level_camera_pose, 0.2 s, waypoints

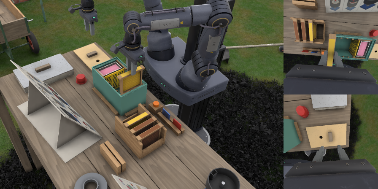R -242 866 1345, 0 100 0, -61 0 79, 45. L -9 777 921, 0 100 0, -61 0 79, 21. Base. Camera 1049, 3 71 71, 100 -4 0
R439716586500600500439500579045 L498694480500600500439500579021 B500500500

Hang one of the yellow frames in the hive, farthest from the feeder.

L497696490500600500439500579015
